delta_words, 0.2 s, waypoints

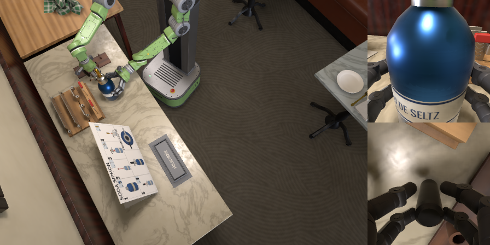R -559 1329 793, 0 100 -1, -87 0 49, 27, tips 18 -21 147, 18 22 147, -18 22 146, -18 -22 146. L -443 1293 682, -72 17 -67, -68 0 73, 82, tips 18 50 147, 18 -49 147, -18 -48 147, -18 50 147. Base. Camera 2180, 0 94 34, 100 0 0

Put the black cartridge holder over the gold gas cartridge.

R right 0 close 10t500504500i500495500m500495500r500505500 L up 1 tipaway 0 close 15t500480499i498535495m498534494r498460494 B500500500
